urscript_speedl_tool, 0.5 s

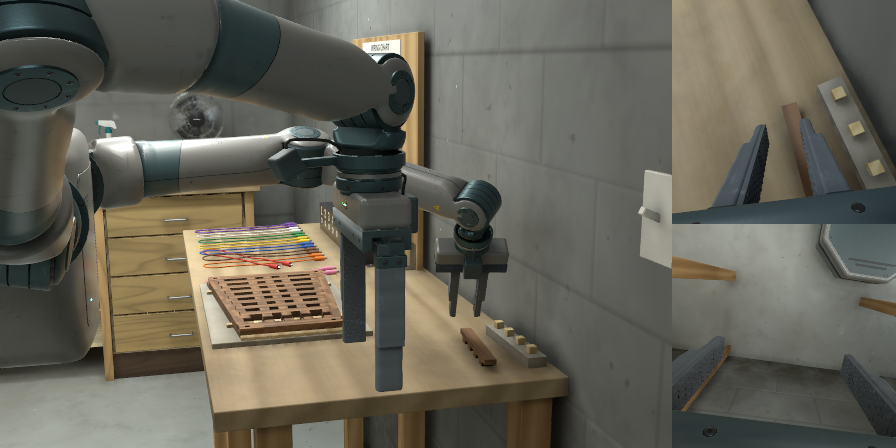R 30 287 793, 0 100 0, -21 0 98, 128. L 242 473 1548, 1 87 50, 100 1 -3, 35. Base. Camera 550, 0 19 98, 100 1 0

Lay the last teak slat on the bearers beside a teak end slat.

speedl(in_tool([0.000, 0.000, 0.000, 0.00, 0.00, 0.00]), a=5) # right
rq_move(0) # right
speedl(in_tool([-0.029, 0.013, 0.015, 0.08, 0.00, -0.15]), a=5) # left
rq_move(186) # left
set_base([0.000, 0.000, 0.000])
